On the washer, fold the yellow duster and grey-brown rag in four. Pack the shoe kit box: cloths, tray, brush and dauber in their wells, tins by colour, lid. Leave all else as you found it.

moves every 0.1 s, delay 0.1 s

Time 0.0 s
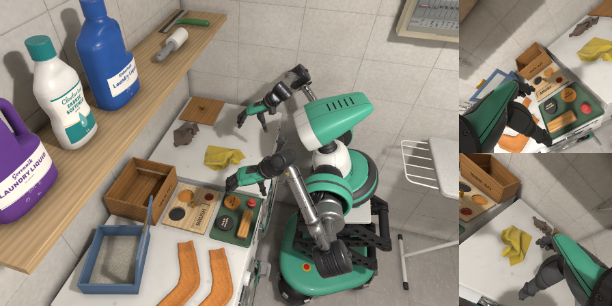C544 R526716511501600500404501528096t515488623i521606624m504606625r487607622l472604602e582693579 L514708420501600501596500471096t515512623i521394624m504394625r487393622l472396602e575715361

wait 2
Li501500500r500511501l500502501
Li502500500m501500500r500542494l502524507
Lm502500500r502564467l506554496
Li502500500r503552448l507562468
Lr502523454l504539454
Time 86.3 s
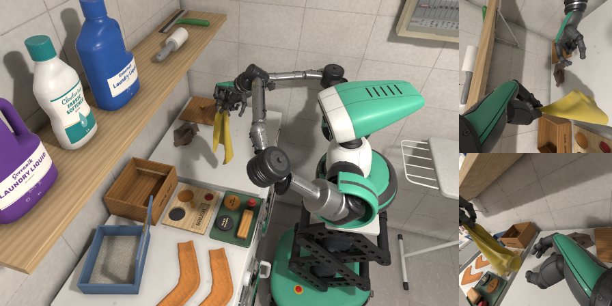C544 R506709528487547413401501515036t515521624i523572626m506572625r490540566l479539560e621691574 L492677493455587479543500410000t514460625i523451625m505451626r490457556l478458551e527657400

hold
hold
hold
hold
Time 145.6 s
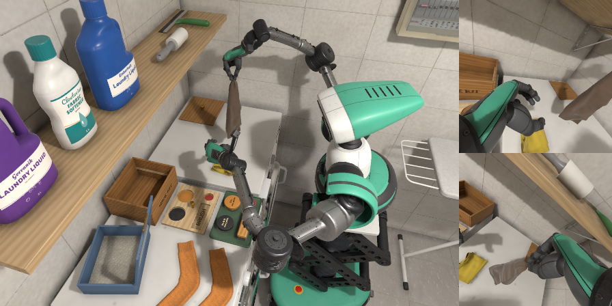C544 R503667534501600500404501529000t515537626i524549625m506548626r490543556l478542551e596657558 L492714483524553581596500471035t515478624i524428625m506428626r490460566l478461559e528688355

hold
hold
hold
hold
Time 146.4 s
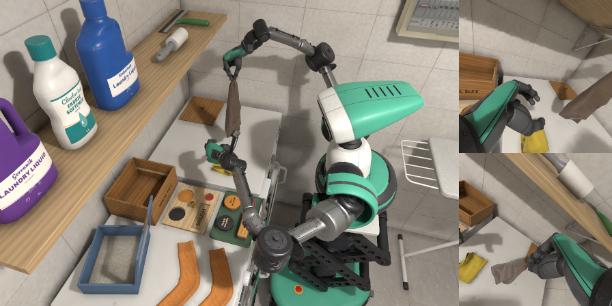C544 R503667534501600500404501529000t515537626i524549625m506548626r490543556l478542551e596657558 L492714483524553581596500471035t515478624i524428625m506428626r490460566l478461559e528688355

hold
hold
hold
hold
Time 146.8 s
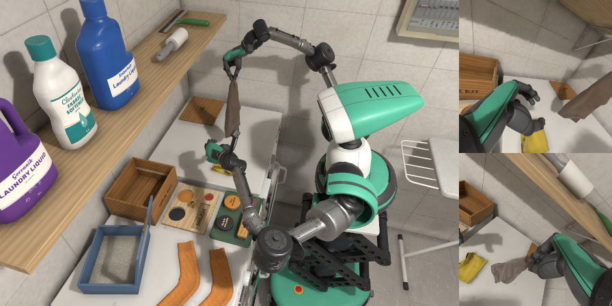C544 R503667534501600500404501529000t515537626i524549625m506548626r490543556l478542551e596657558 L492714483524553581596500471035t515478624i524428625m506428626r490460566l478461559e528688355

hold
hold
hold
hold
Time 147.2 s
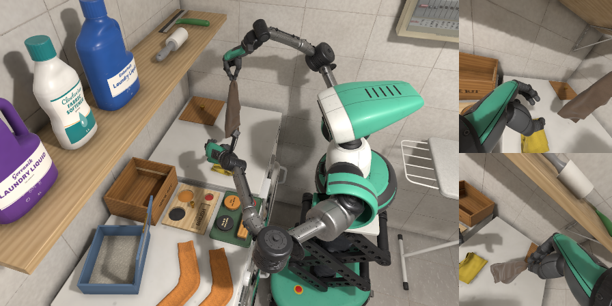C544 R503667534501600500404501529000t515537626i524549625m506548626r490543556l478542551e596657558 L492714483524553581596500471035t515478624i524428625m506428626r490460566l478461559e528688355

hold
hold
hold
hold
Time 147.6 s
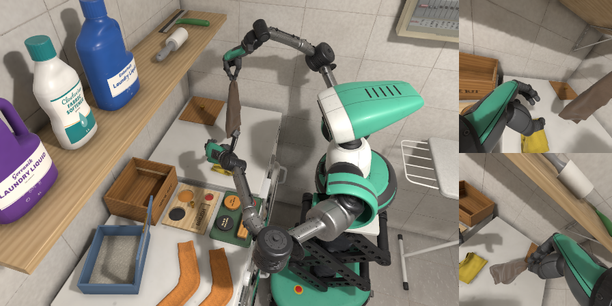C544 R503667534501600500404501529000t515537626i524549625m506548626r490543556l478542551e596657558 L492714483524553581596500471035t515478624i524428625m506428626r490460566l478461559e528688355

hold
hold
hold
hold
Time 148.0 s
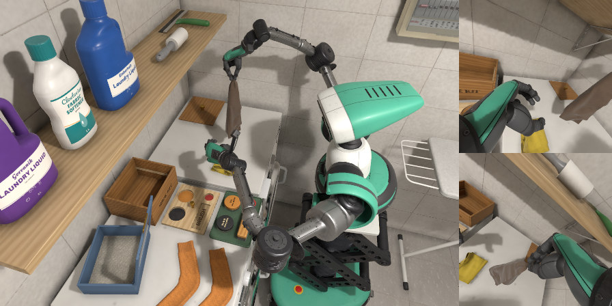C544 R503667534501600500404501529000t515537626i524549625m506548626r490543556l478542551e596657558 L492714483524553581596500471035t515478624i524428625m506428626r490460566l478461559e528688355

hold
R501499501500495500500
R501499501500489500500
R501499502500480501500
R501499503500473500500
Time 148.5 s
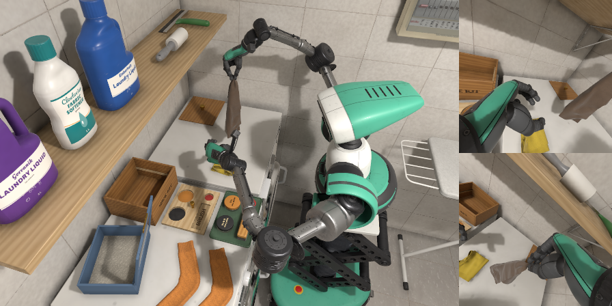C544 R503666534501600500402501520000t515537626i524549625m506548626r490543556l478542551e596658558 L492714483524553581596500471035t515478624i524428625m506428626r490460566l478461559e528688355

R501498504500468500500
R501498504500467500500e496508504
R501498503500467500500
R501498503500469501500
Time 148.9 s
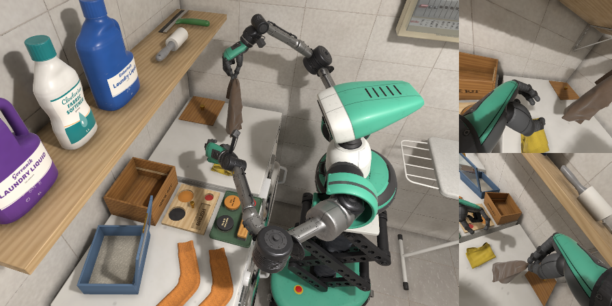C544 R504666535501600500403501477000t515537626i524549625m506548626r490543556l478542551e595662561 L492714483524553581596500471035t515478624i524428625m506428626r490460566l478461559e528688355

R501499502500476500500
R501499502500484500500
hold
hold
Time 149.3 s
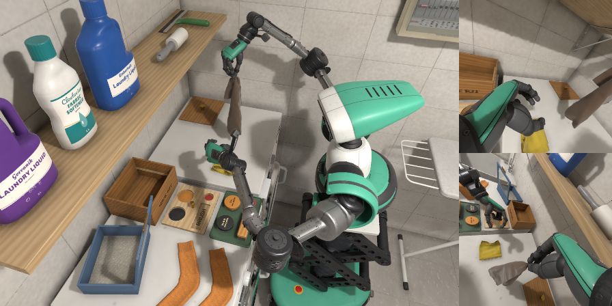C544 R504665536500600500414500449000t515537626i524549625m506548626r490543556l478542551e592664560 L492714483524553581596500471035t515478624i524428625m506428626r490460566l478461559e528688355

R501499499500500500500
hold
R500500500
hold
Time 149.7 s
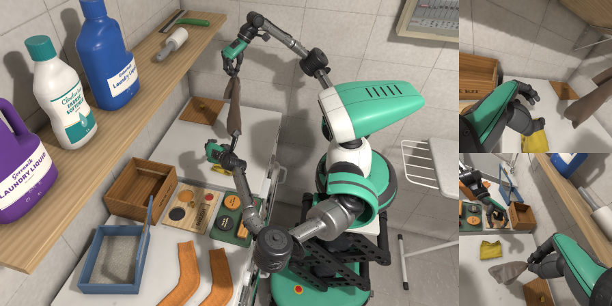C544 R504665536500600500414500448000t515537626i524549625m506548626r490543556l478542551e591664560 L492714483524553581596500471035t515478624i524428625m506428626r490460566l478461559e528688355

hold
hold
hold
hold
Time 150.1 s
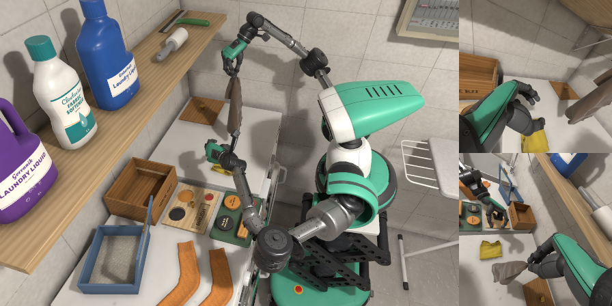C544 R504665536500600500414500449000t515537626i524549625m506548626r490543556l478542551e591664560 L492714483524553581596500471035t515478624i524428625m506428626r490460566l478461559e528688355

hold
hold
hold
hold
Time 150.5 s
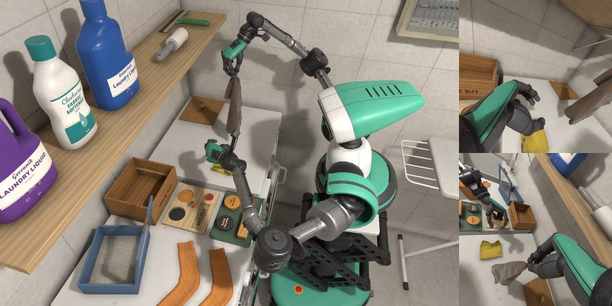C544 R504665536500600500414500449000t515537626i524549625m506548626r490543556l478542551e591664560 L492714483524553581596500471035t515478624i524428625m506428626r490460566l478461559e528688355

hold
hold
hold
hold
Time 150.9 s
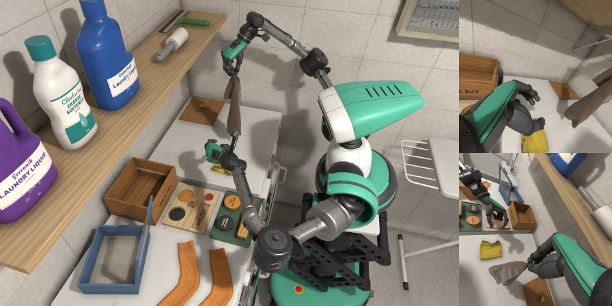C544 R504665536500600500414500449000t515537626i524549625m506548626r490543556l478542551e591664560 L492714483524553581596500471035t515478624i524428625m506428626r490460566l478461559e528688355

hold
hold
hold
hold
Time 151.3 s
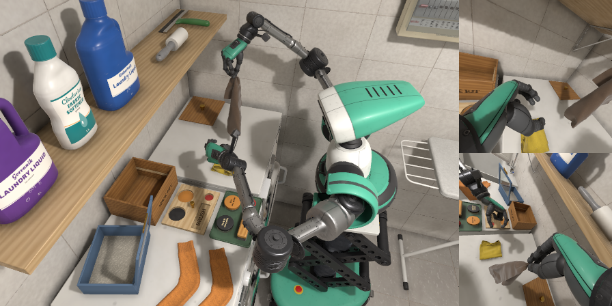C544 R504665536500600500414500449000t515537626i524549625m506548626r490543556l478542551e591664560 L492714483524553581596500471035t515478624i524428625m506428626r490460566l478461559e528688355

hold
hold
hold
hold
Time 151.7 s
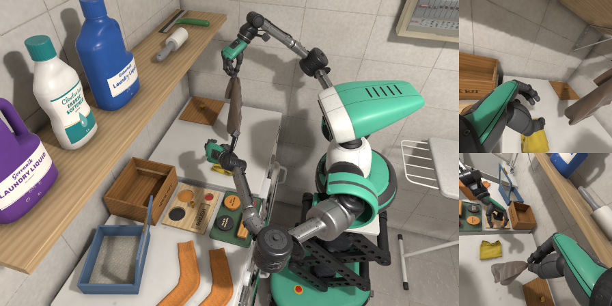C544 R504665536500600500414500449000t515537626i524549625m506548626r490543556l478542551e591664560 L492714483524553581596500471035t515478624i524428625m506428626r490460566l478461559e528688355

hold
hold
R500499499500504500500 Lt500502500i500498500m500498499
R500499498500510500500 Lm500498499
R501499496500519500500 Lm500498500
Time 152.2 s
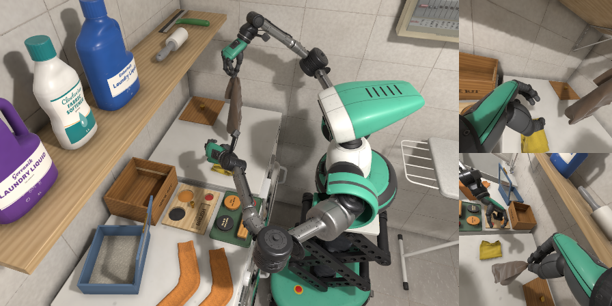C544 R504665536500600500413500450000t515537626i524549625m506548626r490543556l478542551e592664560 L492714483524553581596500471036t515479624i524427625m506428625r490460566l478461559e528688355

R501500495500526500500e513493501
R501500494500531500500e513490499
R501499493500533500500e509488496
R501499493500534500500e505487494
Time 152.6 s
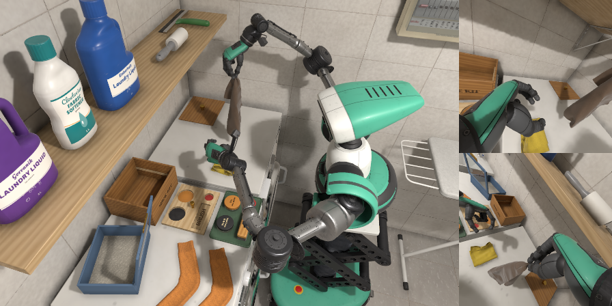C544 R504666535501600500402501480000t515537626i524549625m506548626r490543556l478542551e596662561 L492714483524553581596500471039t515480624i524426625m506426625r490460566l478461559e528688355

R501500493500534500500e502486491
R501500493500534500500e499485489
R501499493500534500500e495484486
R501499493500534500500t501518494e492483483
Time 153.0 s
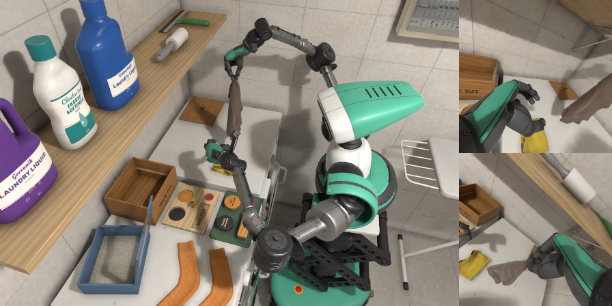C544 R504666532501600500404501527000t515537626i524549625m506548626r490543556l478542551e597657558 L492714483524553581596500471039t515480624i524426625m506426625r490460566l478461559e528688355

R500500494499534499500e489483480 L501501500
R500500494497534499500e487485479 L504501500500497500500
R500499495494534499500e486487479 L507501501500493500500
R501501495493534499500e485490480 L515503503500486500500
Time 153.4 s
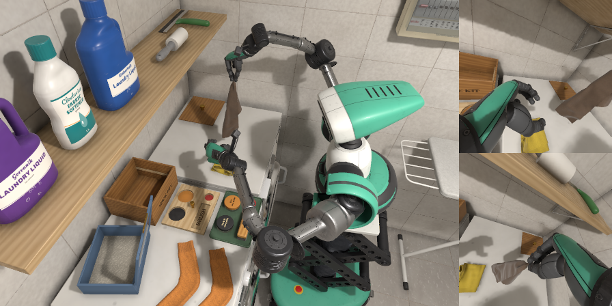C544 R505665530501600498427502568000t515537626i524549625m506548626r490543556l478542551e593650550 L492714483523553582596500472039t515480624i524426625m506426625r490460566l478461559e528688355

R501500496492533498500e485492481 L522504505501480500500
R501500496491533498500e484494481 L528504507502475500500
R502500496490533498500e485496482 L528504507503473500500
R502501496491533499500e486495482 L525503507502477500500
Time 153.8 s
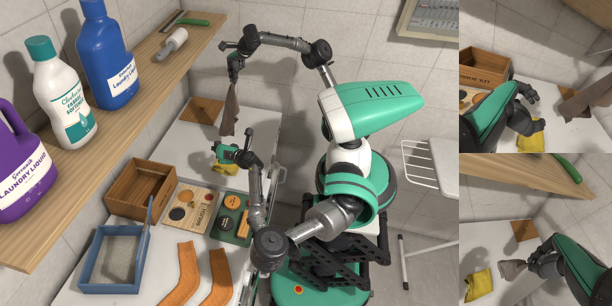C544 R505666527499599487465512593000t515537626i524549625m506548626r490543556l478542551e587647543 L499716485503552585600500497040t515480624i524426625m506426625r490460566l478461559e525692358

R501501496491533498500e491491479 L519502505502482500500
R501500495491533498500e495486473 L511501503501490500500
R502499494491532498500e498484470 L505501501500495500500
R502500494492530499500e498486470
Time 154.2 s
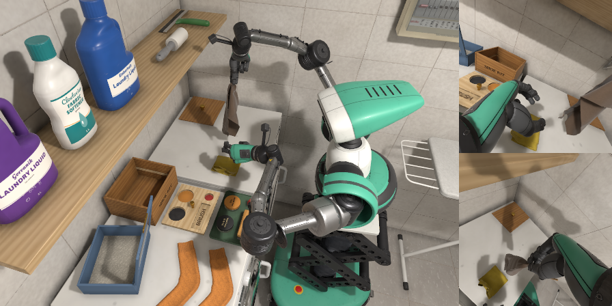C544 R505666525493597476510525596000t515537626i524549625m506548626r490543556l478542551e583643534 L506717487481549585598500522040t515480624i524426625m506426625r490460566l478461559e520693370

R502500495492528499500e498489472
R501500497494521499500e498493479
R501499499496513499500
R501499500498506500500e499498493
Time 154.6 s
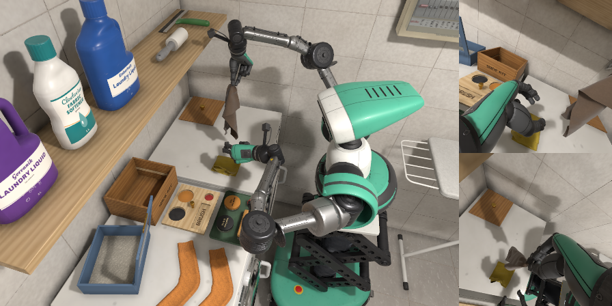C544 R505666523483594471545533583000t515537626i524549625m506548626r490543556l478542551e582639524 L506717487480550584597500523040t515480624i524426625m506426625r490460566l478461559e519693371

hold
R500499500500500500500
R500499499
hold
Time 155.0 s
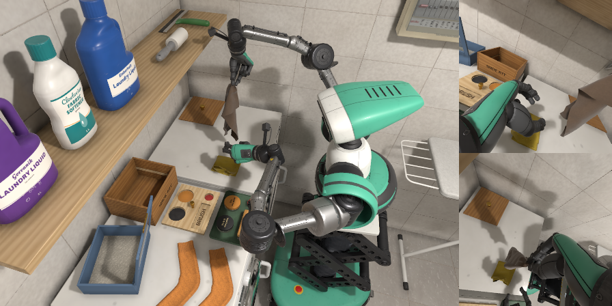C544 R505666523482594470550535579000t515537626i524549625m506548626r490543556l478542551e582638522 L506717487480550584597500523040t515480624i524426625m506426625r490460566l478461559e519693371

hold
hold
hold
hold
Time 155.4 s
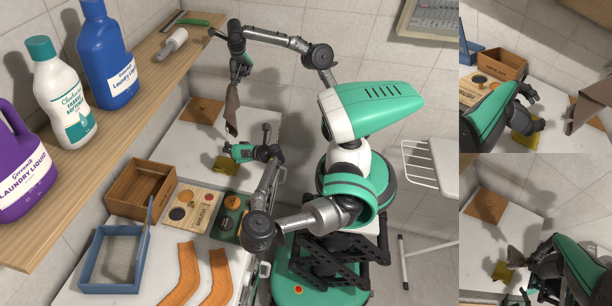C544 R505666523482594470550535580000t515537626i524549625m506548626r490543556l478542551e582638522 L506717487480550584597500523040t515480624i524426625m506426625r490460566l478461559e519693371

hold
hold
hold
hold
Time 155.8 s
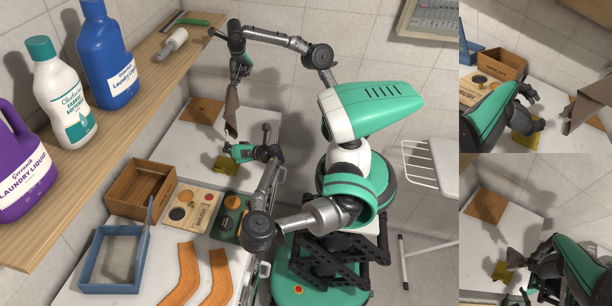C544 R505666523482594470550535580000t515537626i524549625m506548626r490543556l478542551e582638522 L506717487480550584597500523040t515480624i524426625m506426625r490460566l478461559e519693371

hold
hold
hold
hold
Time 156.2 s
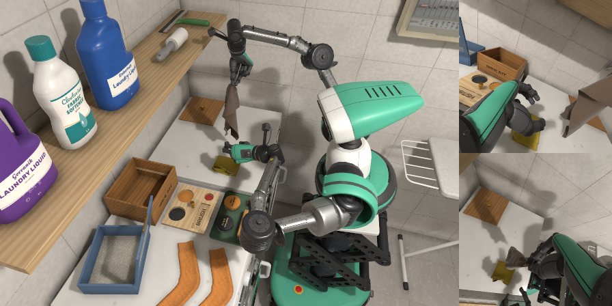C544 R505666523482594470550535580000t515537626i524549625m506548626r490543556l478542551e582638522 L506717487480550584597500523040t515480624i524426625m506426625r490460566l478461559e519693371

hold
hold
hold
hold
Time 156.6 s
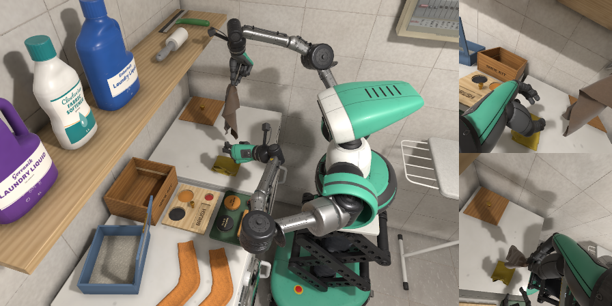C544 R505666523482594470550535580000t515537626i524549625m506548626r490543556l478542551e582638522 L506717487480550584597500523040t515480624i524426625m506426625r490460566l478461559e519693371

hold
hold
hold
hold
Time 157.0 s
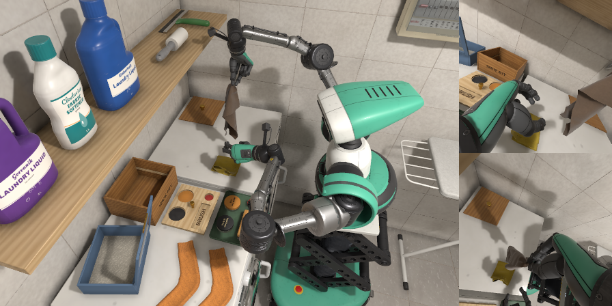C544 R505666523482594470550535580000t515537626i524549625m506548626r490543556l478542551e582638522 L506717487480550584597500523040t515480624i524426625m506426625r490460566l478461559e519693371

hold
hold
hold
hold
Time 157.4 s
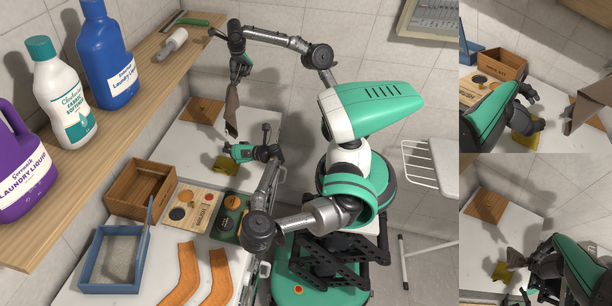C544 R505666523482594470550535580000t515537626i524549625m506548626r490543556l478542551e582638522 L506717487480550584597500523040t515480624i524426625m506426625r490460566l478461559e519693371

hold
hold
hold
hold
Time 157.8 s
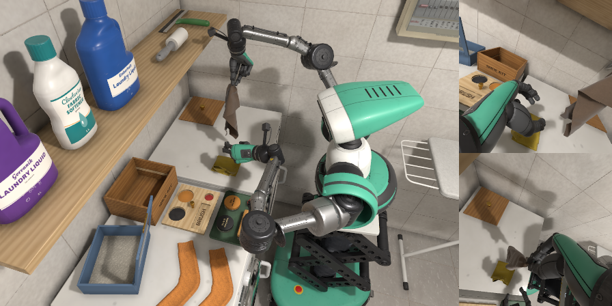C544 R505666523482594470550535580000t515537626i524549625m506548626r490543556l478542551e582638522 L506717487480550584597500523040t515480624i524426625m506426625r490460566l478461559e519693371

hold
hold
hold
hold
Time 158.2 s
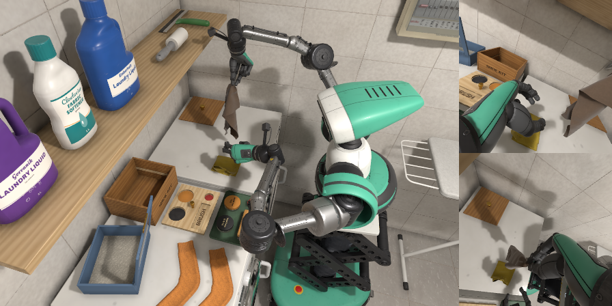C544 R505666523482594470550535580000t515537626i524549625m506548626r490543556l478542551e582638522 L506717487480550584597500523040t515480624i524426625m506426625r490460566l478461559e519693371

hold
hold
hold
hold
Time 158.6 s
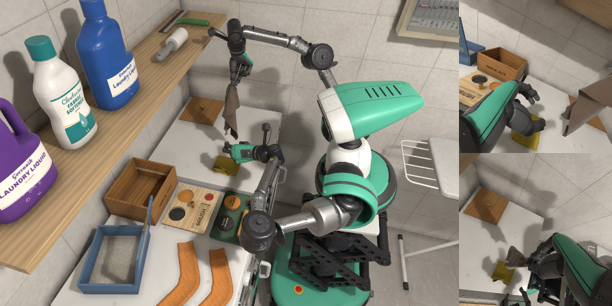C544 R505666523482594470550535580000t515537626i524549625m506548626r490543556l478542551e582638522 L506717487480550584597500523040t515480624i524426625m506426625r490460566l478461559e519693371

hold
hold
hold
hold
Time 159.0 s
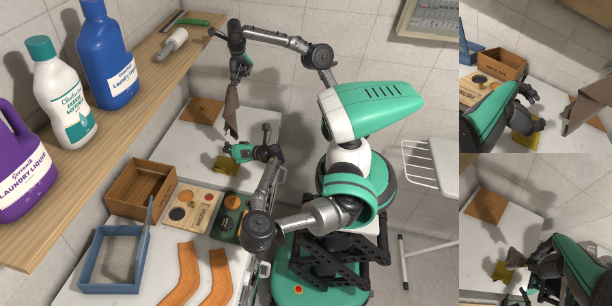C544 R505666523482594470550535580000t515537626i524549625m506548626r490543556l478542551e582638522 L506717487480550584597500523040t515480624i524426625m506426625r490460566l478461559e519693371

hold
hold
hold
hold
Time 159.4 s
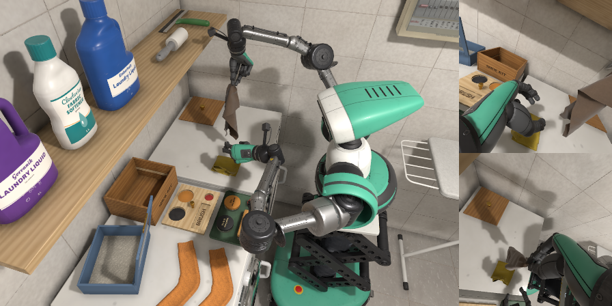C544 R505666523482594470550535580000t515537626i524549625m506548626r490543556l478542551e582638522 L506717487480550584597500523040t515480624i524426625m506426625r490460566l478461559e519693371

hold
hold
hold
hold
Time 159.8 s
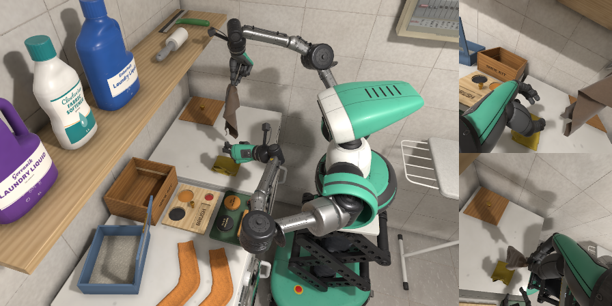C544 R505666523482594470550535580000t515537626i524549625m506548626r490543556l478542551e582638522 L506717487480550584597500523040t515480624i524426625m506426625r490460566l478461559e519693371

hold
hold
L497501506500503500500
L493502515501506500500
L486504528502511500500
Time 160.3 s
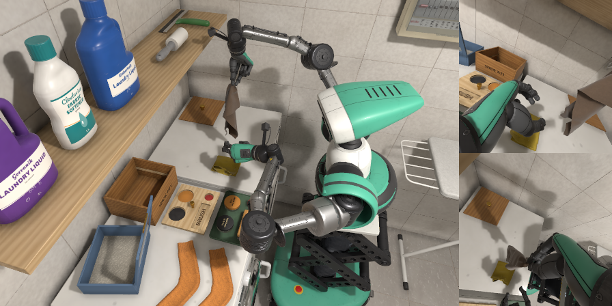C544 R505666523482594470550535580000t515537626i524549625m506548626r490543556l478542551e582638522 L505717488482550585598500521040t515480624i524426625m506426625r490460566l478461559e519693371

L481506537502515501500e496505512
L479506538502516501500e496503514
L483504532502514501500
L489503521501509500500
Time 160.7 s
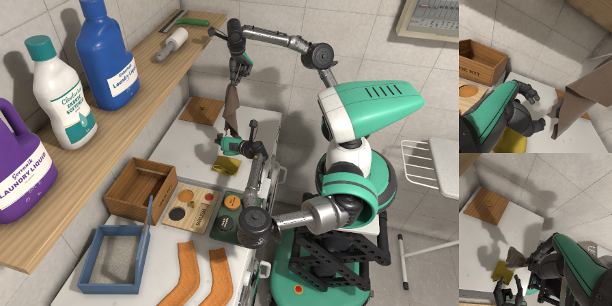C544 R505666523482594470549535580000t515537626i524549625m506548626r490543556l478542551e582638522 L499719502498548588600500502040t515480624i524426625m506426625r490460566l478461559e518695375

L494501511501505500500
hold
hold
L501500500
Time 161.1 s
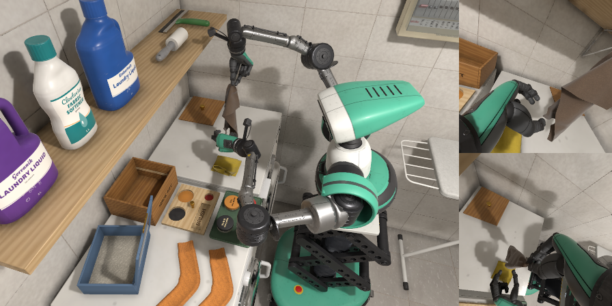C544 R505666523482594470550535580000t515537626i524549625m506548626r490543556l478542551e582638522 L497720507504547588600500496040t515480624i524426625m506426625r490460566l478461559e517696378

hold
hold
hold
hold
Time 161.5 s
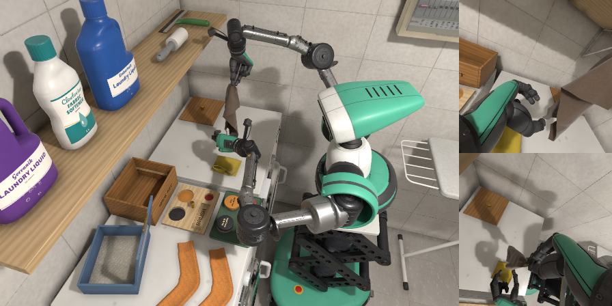C544 R505666523482594470550535580000t515537626i524549625m506548626r490543556l478542551e582638522 L497720507504547588600500496040t515480624i524426625m506426625r490460566l478461559e517696378

hold
hold
hold
hold
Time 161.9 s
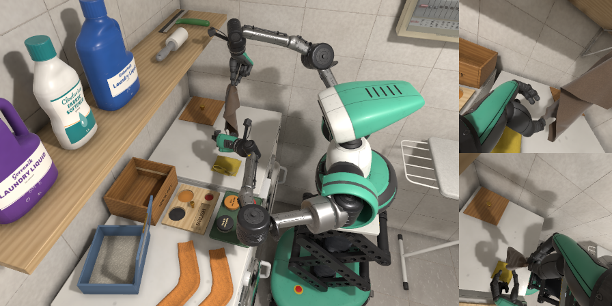C544 R505666523482594470550535580000t515537626i524549625m506548626r490543556l478542551e582638522 L497720507504547588600500496040t515480624i524426625m506426625r490460566l478461559e517696378

hold
hold
hold
hold
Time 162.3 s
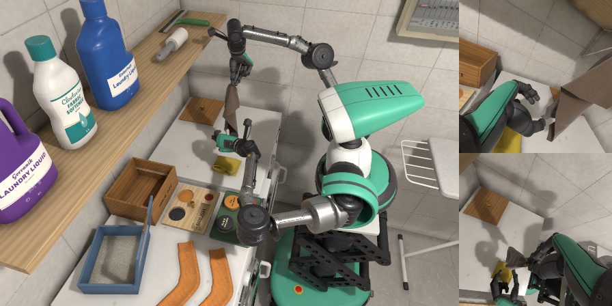C544 R505666523482594470550535580000t515537626i524549625m506548626r490543556l478542551e582638522 L497720507504547588600500496040t515480624i524426625m506426625r490460566l478461559e517696378

hold
hold
hold
hold
